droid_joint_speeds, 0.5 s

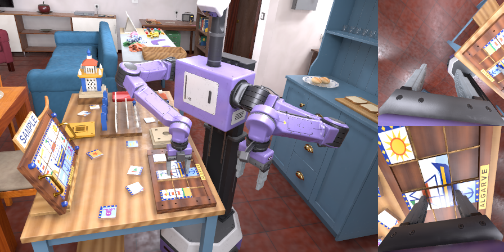R joints 98 -1 69 100 -62 -81 65, 340 99 34, 0 -1 -100, -84 54 0, 67. L joints 122 104 73 128 -36 -136 -106, 339 420 192, 0 0 -100, -4 -100 0, 67. Torso joints 718. Base. Camera 979 725 733, -65 -59 -48, -70 71 6

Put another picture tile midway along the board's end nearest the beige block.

[0.06, 0.08, 0.06, 0.06, 0.07, -0.06, 0.00, 0.29, 0.00, -0.01, 0.01, 0.00, 0.02, -0.01, 0.01, 0.29, -0.003, 0.000, 0.000, 0.000]
